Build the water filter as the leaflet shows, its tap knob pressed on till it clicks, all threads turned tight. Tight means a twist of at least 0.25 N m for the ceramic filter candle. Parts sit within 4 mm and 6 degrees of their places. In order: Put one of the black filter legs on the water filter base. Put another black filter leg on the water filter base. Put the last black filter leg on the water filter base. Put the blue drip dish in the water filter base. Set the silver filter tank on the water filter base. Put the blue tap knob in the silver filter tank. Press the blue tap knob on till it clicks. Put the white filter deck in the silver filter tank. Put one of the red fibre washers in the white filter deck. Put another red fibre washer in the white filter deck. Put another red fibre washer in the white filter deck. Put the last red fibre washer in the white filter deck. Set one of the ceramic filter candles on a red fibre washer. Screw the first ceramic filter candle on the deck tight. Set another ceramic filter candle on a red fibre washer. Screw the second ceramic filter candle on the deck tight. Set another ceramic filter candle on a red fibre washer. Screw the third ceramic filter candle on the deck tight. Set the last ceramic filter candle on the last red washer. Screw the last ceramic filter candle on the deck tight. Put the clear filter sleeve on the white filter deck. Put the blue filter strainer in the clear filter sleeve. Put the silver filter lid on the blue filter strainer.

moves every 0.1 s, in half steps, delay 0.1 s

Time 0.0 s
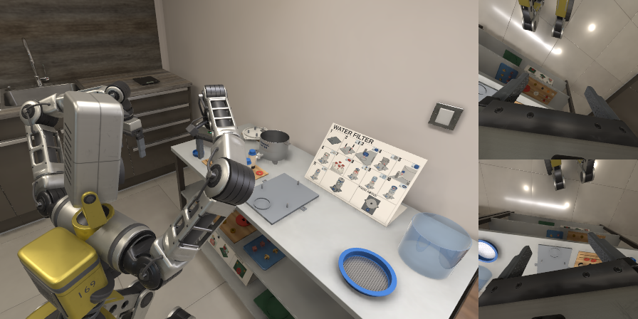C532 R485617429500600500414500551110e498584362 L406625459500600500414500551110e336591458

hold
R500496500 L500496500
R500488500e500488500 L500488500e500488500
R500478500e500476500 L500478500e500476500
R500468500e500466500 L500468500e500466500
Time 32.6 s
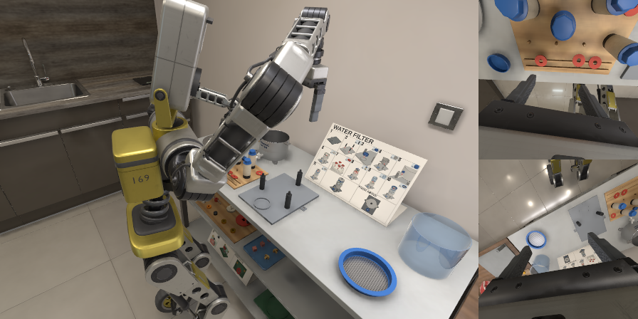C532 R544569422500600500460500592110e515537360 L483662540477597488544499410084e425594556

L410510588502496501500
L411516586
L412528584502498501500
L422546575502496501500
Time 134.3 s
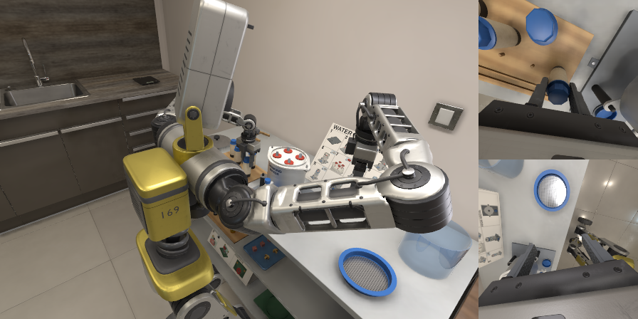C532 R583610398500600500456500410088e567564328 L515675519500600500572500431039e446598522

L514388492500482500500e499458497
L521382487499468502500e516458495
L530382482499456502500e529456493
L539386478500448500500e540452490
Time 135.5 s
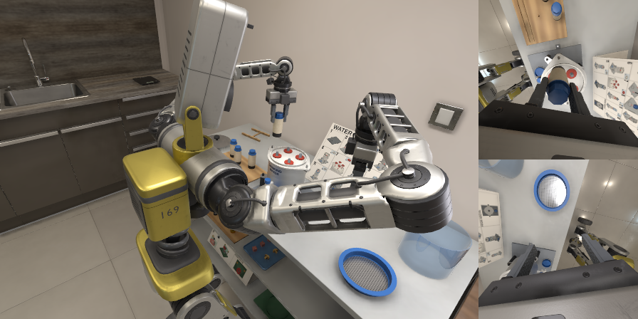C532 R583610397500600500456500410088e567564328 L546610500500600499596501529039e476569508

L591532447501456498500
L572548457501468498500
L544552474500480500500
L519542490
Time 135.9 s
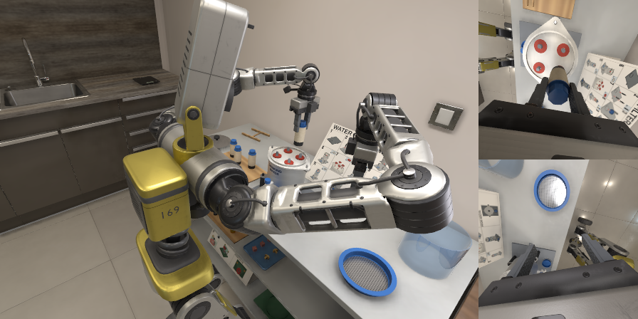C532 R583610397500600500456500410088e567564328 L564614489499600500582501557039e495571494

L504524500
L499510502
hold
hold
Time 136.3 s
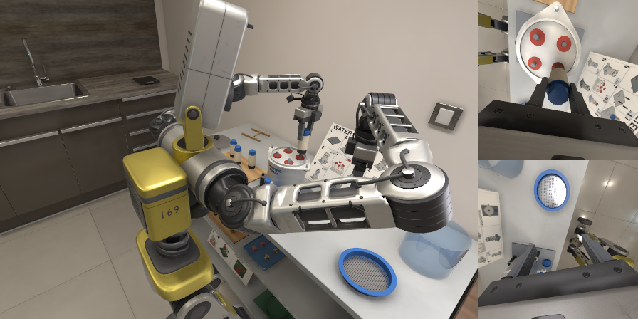C532 R583610398500600500456500410088e567564328 L569621487499600500579501562039e497574493

hold
L497502501
L496506500501502498500
L497508501
L500506500
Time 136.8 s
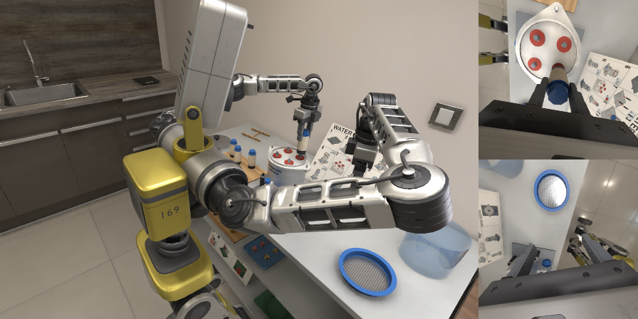C532 R583610397500600500456500410088e567564328 L568622487500600500579500561039e497574494

L501510498
L501514498
L500516500
L499514502
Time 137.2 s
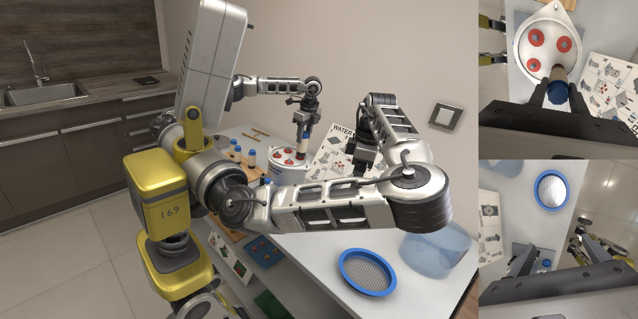C532 R583610397500600500456500410088e567564328 L568624487500600500579500561039e497575495

L500508500
L500502500
L500502500500500500500
hold
L500502500500508500500
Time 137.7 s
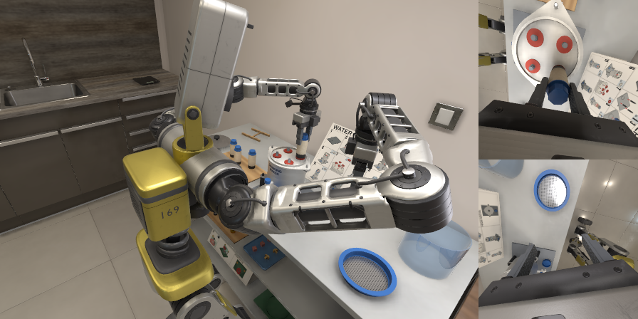C532 R583610397500600500456500410088e567564328 L568626487500600500579500561039e497576495

L500502500500550500500
L500502500500594500500e500502500
L500502500500614500500
L500502500500618500500
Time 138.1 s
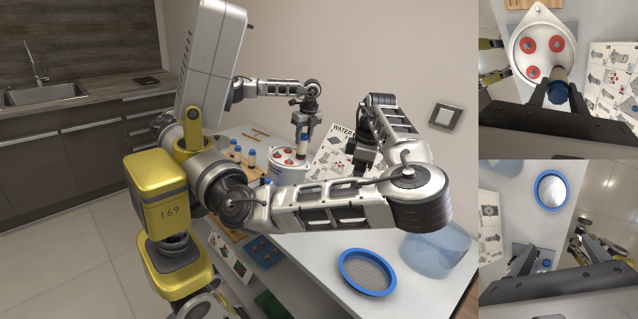C532 R583610397500600500456500410088e567564328 L568626487500600500596500528039e497576495

L500502500500618500500
L500502500500618500500
L500502500500618500500
L500502500500618500500
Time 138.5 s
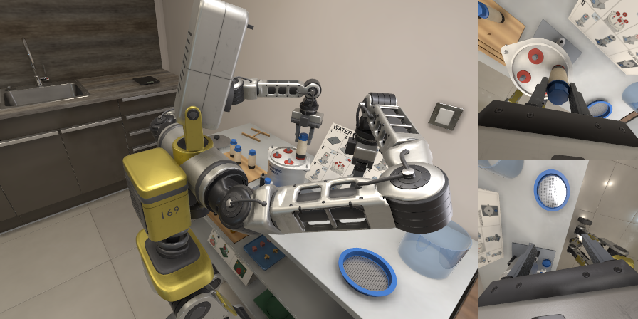C532 R583610397500600500456500410088e567564328 L568626487500600500582500442039e497578496

L500502500501618498500
L500502500501616498500
L500502500500616500500
L500502500500618500500
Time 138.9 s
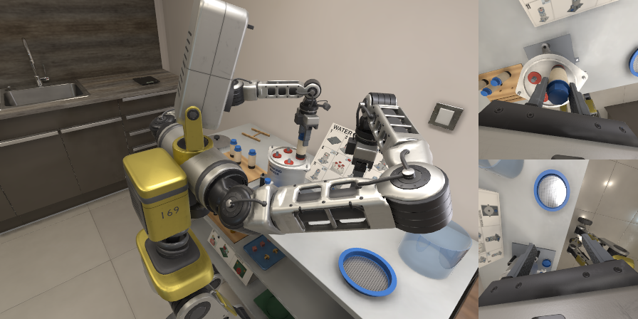C532 R583610397500600500456500410088e567564328 L568627487500600500506500400039e497580496

L500502500501618498500
L500502500501618498500
L500502500501618498500
L500502500501618498500
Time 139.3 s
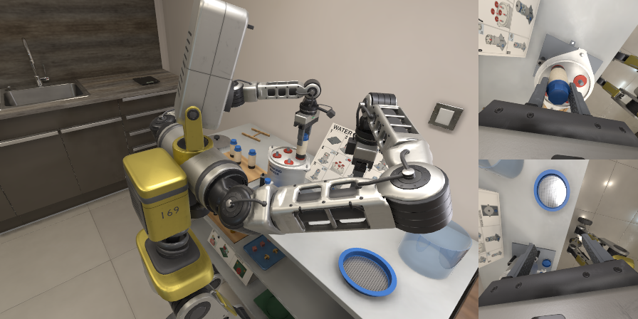C532 R583610397500600500456500410088e567564328 L568627487500600500426500433039e497582497

L500502500501618498500
L500502500501618498500
L500502500501618498500
L500502500501618498500e496496503
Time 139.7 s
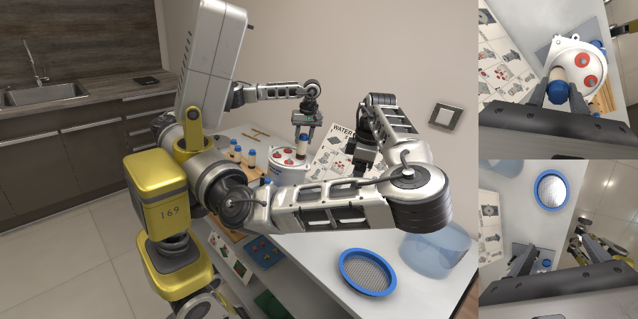C532 R583610397500600500456500410088e567564328 L568627486500600500400500506039e497583497

L500502500501616498500
L500502500501608498500
L500502500500568500500
L500502500500524500500
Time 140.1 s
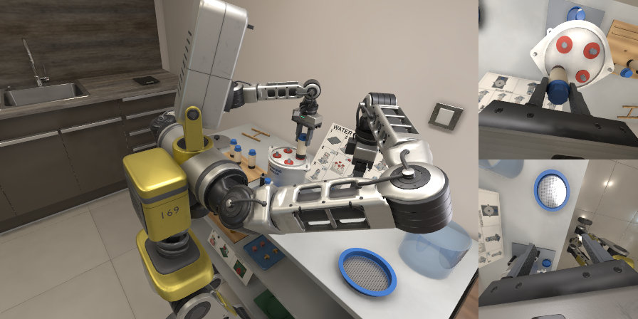C532 R583610397500600500456500410088e567564328 L568627487500600500449500586039e497583497

hold
hold
L500502500500500500511
hold
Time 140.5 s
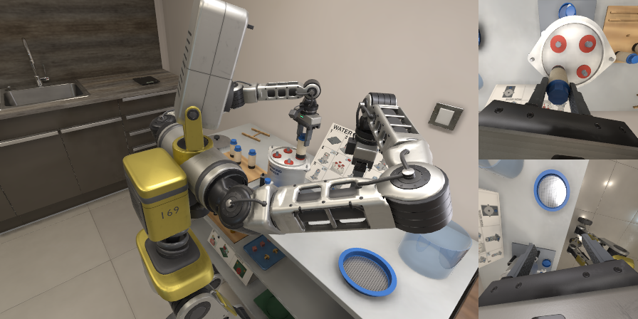C532 R583610397500600500456500410088e567564328 L568627487500600500458500591039e497583497

L500502500
hold
L500500500499492497500
L500500500498452499500
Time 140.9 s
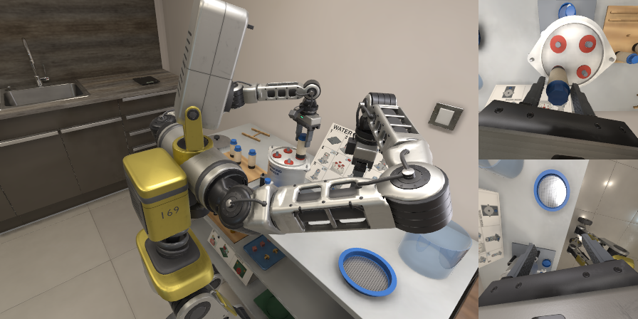C532 R583610397500600500456500410088e567564328 L568627486500600500458500591050e497583497

L502500501500410500500
L502500501500390500500
L501500498500388500500
L500498500500388500500
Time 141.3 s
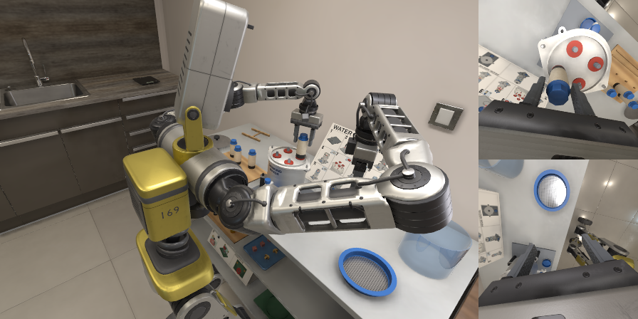C532 R583610397500600500456500410088e567564328 L568627487501600500410501544050e497583497

L500498500500386500500
L500500500498386499500
L500500500498388499500
L500500500500388500500
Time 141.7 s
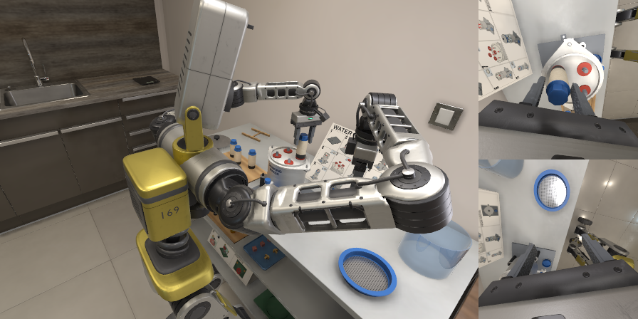C532 R583610397500600500456500410088e567564328 L568627486501600500404501471050e497582497

L500500500500386500500
L500500500500386500500
L502500501500388500500
L502500501500388500500
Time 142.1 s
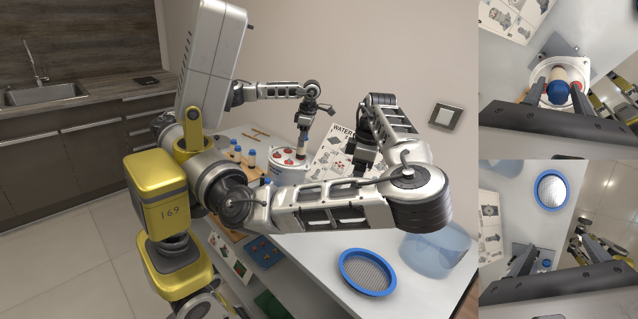C532 R583610397500600500456500410088e567564328 L568627487500600501470501404050e497581497

L500500500500386500500e497490498
L500500500500386500500
L498500499500388500500
L499500502500388500500
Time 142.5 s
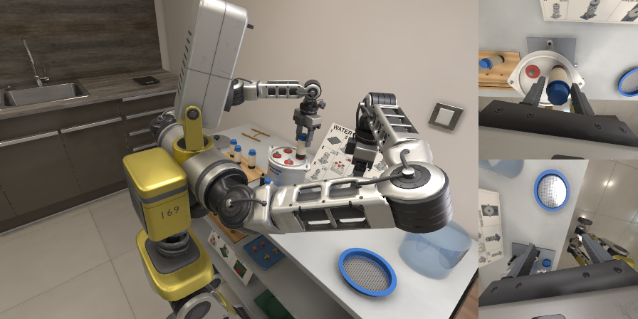C532 R583610397500600500456500410088e567564328 L568627487500600501544501410050e497579496

L499500502498388499500
L500500500498388499500
L500500500500386500500
L500500500500386500500e497486496
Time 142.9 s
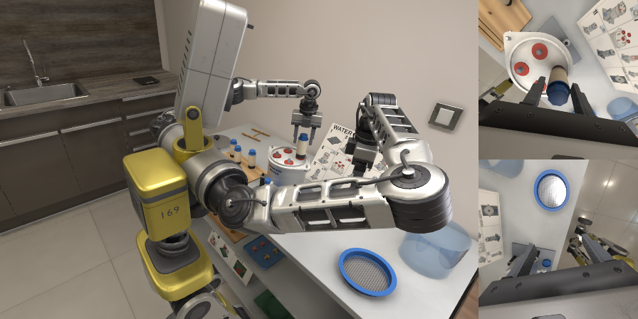C532 R583610397500600500456500410088e567564328 L568627487500600500599500486050e497578496

L498500499500396500500
L498500499500436500500
L500500500500478500500
hold
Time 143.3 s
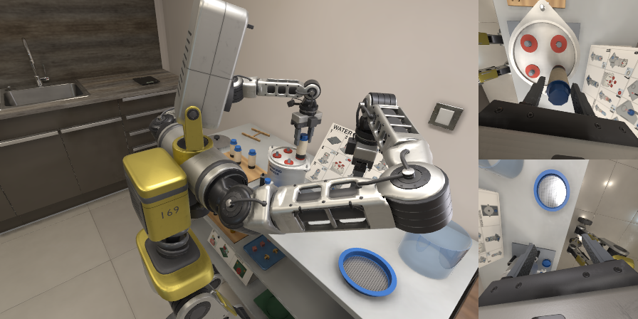C532 R583610397500600500456500410088e567564328 L568627487500600500589500545050e496576495

hold
L500500500500500500460
L500500500500500500460
L500500500500500500461
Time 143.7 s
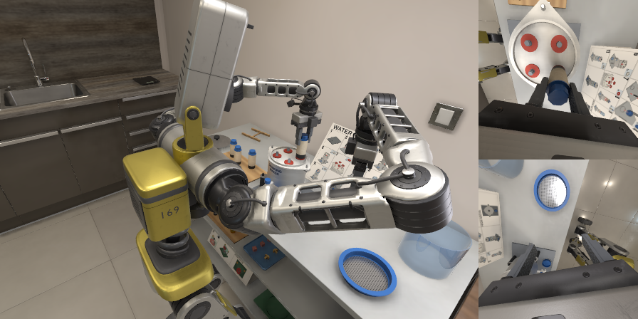C532 R583610397500600500456500410088e567564328 L568627487500600500589500546039e496576495

hold
L500500500500508500500
L500500500500550500500
L500500500500594500500
L500500500502614501500
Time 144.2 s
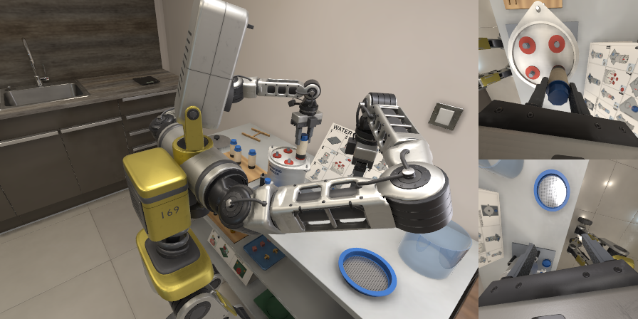C532 R583610397500600500456500410088e567564328 L568627487500600500592500539039e496576495

L500500500502618501500
L500500500502616501500
L500502500502616501500
L500502500502618501500
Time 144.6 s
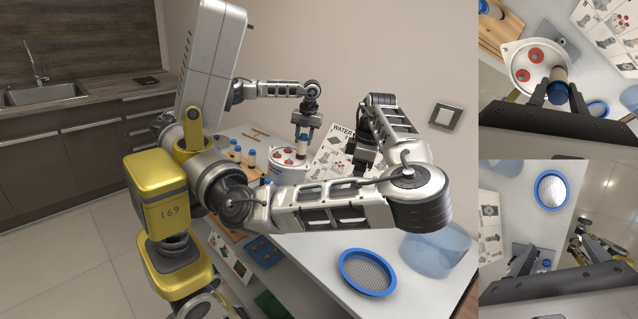C532 R583610397500600500456500410088e567564328 L568627487500600500584500446039e497578496

L500502500502618501500
L500500500503618499500
L500500500503618499500
L500502500503618499500
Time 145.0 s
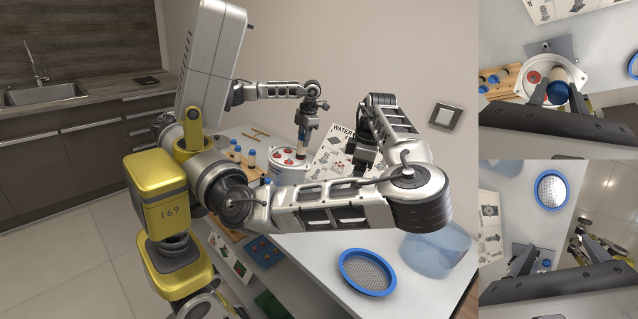C532 R583610397500600500456500410088e567564328 L568627487500600500510500401039e497580496

L500502500501616498500
L500502500501616498500
L500502500501618498500
L500502500501618498500
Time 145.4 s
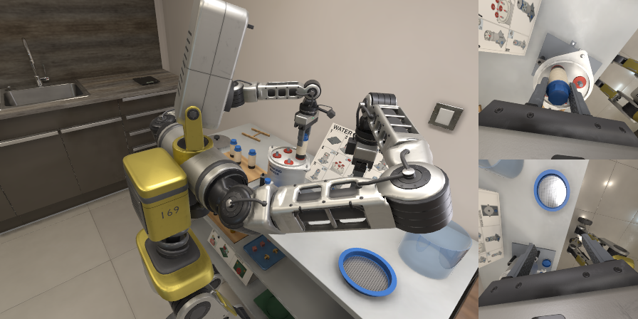C532 R583610397500600500456500410088e567564328 L568627486500600500429500430039e497582497

L500500500501618498500
L500500500501618498500
L500500500499618497500
L499500502499616497500
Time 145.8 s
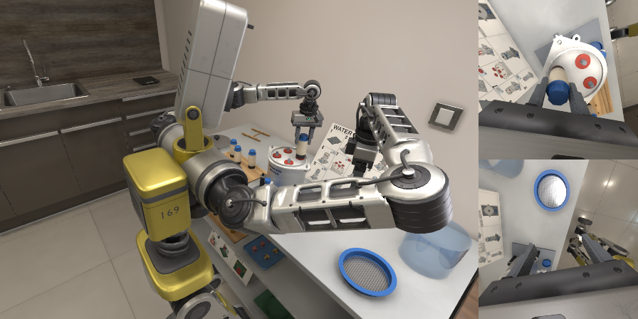C532 R583610397500600500456500410088e567564328 L568627486500600500401500512039e497583497

L502502501499616497500e496498503
L502502501498618499500
L500502500498610499500
L500500500498568499500
